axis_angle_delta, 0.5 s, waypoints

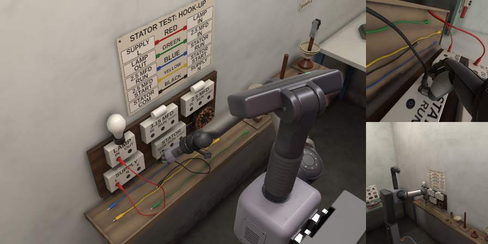R 556 -86 96, 76 -14 -63, 3 98 -18, 2, tips 14 27 90, 15 47 92, 5 37 54, -8 34 49. Base. Camera -167 515 1181, 52 -50 -70, -70 -71 -1

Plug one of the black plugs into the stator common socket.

position: 0.4 -0.1 0.2; rotation: -0.23 -0.55 -0.80 0.1; gripper: 0.0; thumb: 0.2 1.4 -0.6; index: 0.2 -1.3 -0.8; middle: 0.0 0.1 -0.2; ring: 0.0 0.2 -0.2
base: 0.0 0.0 0.0
